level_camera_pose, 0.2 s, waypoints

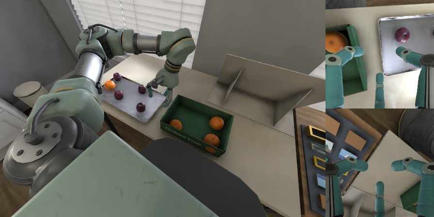R 470 378 13, 0 100 0, -90 0 44, 48, tips 0 -32 132, 28 16 133, -27 16 133. L -11 404 377, -29 96 -7, -95 -28 12, 71, tips 0 44 146, 38 -22 146, -38 -22 146. Base. Head 36 52. Camera 526, 0 79 61, 100 0 0
R618594253500600500410500544048t500500500i500500500m500500500 L497601344471596493405472512071t500500500i500500500m500500500 B500500500 E500500

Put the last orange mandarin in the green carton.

R618595253500600500410500544049 L480601354478597495403479515075t500501500i501499500m498499500 B500499500
